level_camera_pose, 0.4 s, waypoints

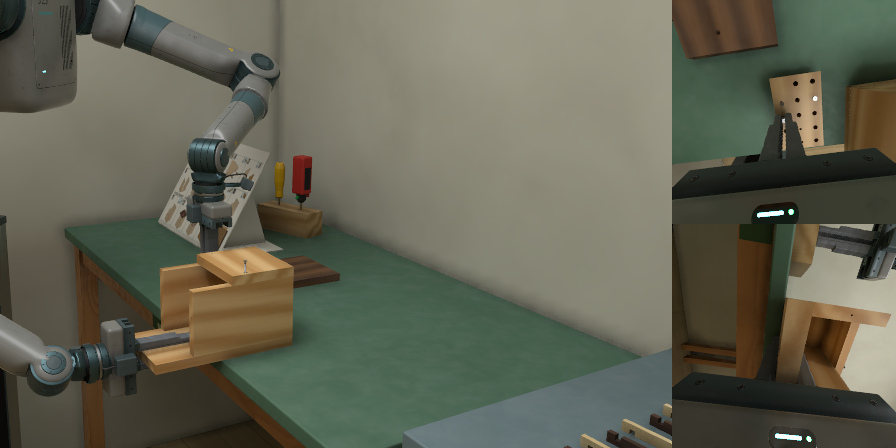R -247 590 1394, 85 0 52, 0 -100 0, 18. L -256 538 1647, 0 100 0, 55 0 -84, 6. Base. Camera 599, 1 25 97, 100 -3 0
R438648598585500552500400500018 L436634662500600500555500416006 B500500500

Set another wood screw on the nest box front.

R438647598585498553498400499000 L438609654500600500555500416000
